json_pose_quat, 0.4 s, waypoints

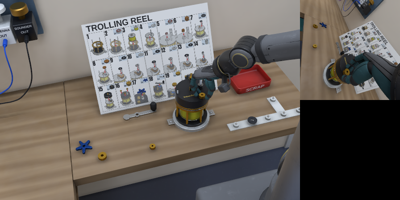R 447 74 964, 0 -1 -100, 79 61 -1, 21, tips 13 23 104, 20 56 105, 5 56 105. Base. Camera -220 350 1658, 70 -13 -70, -23 -97 -6
{"arm": {"position": [0.447, 0.074, 0.964], "rotation": [0.001, 0.442, 0.897, -0.006], "gripper": 0.021, "thumb": [0.013, 0.023, 0.104], "index": [0.020, 0.056, 0.105], "middle": [0.005, 0.056, 0.105]}, "base": [0.000, 0.000, 0.000]}

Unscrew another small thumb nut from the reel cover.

{"arm": {"position": [0.445, 0.075, 0.964], "rotation": [0.001, 0.768, 0.640, -0.001], "thumb": [0.013, 0.022, 0.104]}}
